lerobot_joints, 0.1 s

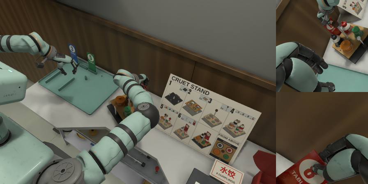R joints 93 34 -90 75 65 -79 114, 671 -85 951, 23 -7 -97, 94 -23 24, 0, tips 15 38 103, 18 50 106, 5 47 105. L joints 79 82 -50 128 108 -78 57, 438 177 1092, 0 -1 -100, -82 57 0, 26, tips 10 -21 104, 17 -60 105, 3 -60 105. Torso joints 248. Base. Camera -4 -496 1765, 57 37 -74, 55 -83 0
{"right_j1.pos": 93.2, "right_j2.pos": 33.8, "right_j3.pos": -89.6, "right_j4.pos": 74.8, "right_j5.pos": 64.6, "right_j6.pos": -79.4, "right_j7.pos": 114.3, "right_grip.pos": 0, "right_thumb_x.pos": 14.8, "right_thumb_y.pos": 37.6, "right_thumb_z.pos": 102.7, "right_index_x.pos": 17.9, "right_index_y.pos": 49.8, "right_index_z.pos": 105.6, "right_middle_x.pos": 4.8, "right_middle_y.pos": 47.4, "right_middle_z.pos": 104.7, "left_j1.pos": 78.9, "left_j2.pos": 81.9, "left_j3.pos": -50.5, "left_j4.pos": 127.9, "left_j5.pos": 108.0, "left_j6.pos": -77.9, "left_j7.pos": 56.7, "left_grip.pos": 32, "left_thumb_x.pos": 9.7, "left_thumb_y.pos": -21.2, "left_thumb_z.pos": 104.3, "left_index_x.pos": 17.4, "left_index_y.pos": -59.6, "left_index_z.pos": 105.5, "left_middle_x.pos": 3.4, "left_middle_y.pos": -59.6, "left_middle_z.pos": 105.2, "t1.pos": 247.9, "forward.pos": 0.0, "left.pos": 0.0, "turn_left.pos": 0.0}

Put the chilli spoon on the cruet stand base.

{"right_j1.pos": 93.2, "right_j2.pos": 33.8, "right_j3.pos": -89.6, "right_j4.pos": 74.8, "right_j5.pos": 64.6, "right_j6.pos": -79.4, "right_j7.pos": 114.3, "right_grip.pos": 10, "right_thumb_x.pos": 13.0, "right_thumb_y.pos": 32.0, "right_thumb_z.pos": 102.7, "right_index_x.pos": 16.9, "right_index_y.pos": 53.8, "right_index_z.pos": 105.6, "right_middle_x.pos": 5.8, "right_middle_y.pos": 51.4, "right_middle_z.pos": 104.6, "left_j1.pos": 78.9, "left_j2.pos": 81.9, "left_j3.pos": -50.5, "left_j4.pos": 128.0, "left_j5.pos": 108.1, "left_j6.pos": -77.9, "left_j7.pos": 56.7, "left_grip.pos": 32, "left_thumb_x.pos": 10.4, "left_thumb_y.pos": -20.6, "left_thumb_z.pos": 104.1, "left_index_x.pos": 17.2, "left_index_y.pos": -59.9, "left_index_z.pos": 105.4, "left_middle_x.pos": 3.6, "left_middle_y.pos": -59.0, "left_middle_z.pos": 105.2, "t1.pos": 247.8, "forward.pos": 0.0, "left.pos": -0.1, "turn_left.pos": 0.0}
